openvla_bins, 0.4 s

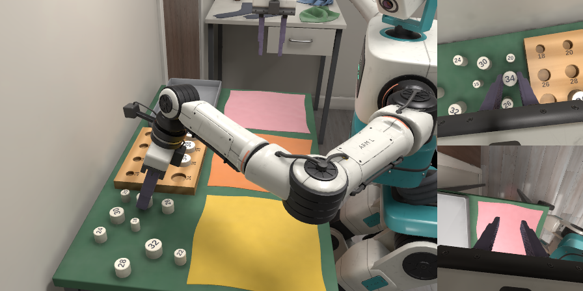R 165 -300 1309, -2 88 48, 99 7 -10, 50. L -162 114 909, -34 76 55, 12 -54 83, 33. Base. Camera 1468, 0 -83 -55

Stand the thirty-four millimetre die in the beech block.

128 128 128 128 128 128 100 128 115 120 128 128 128 55 128 128 128
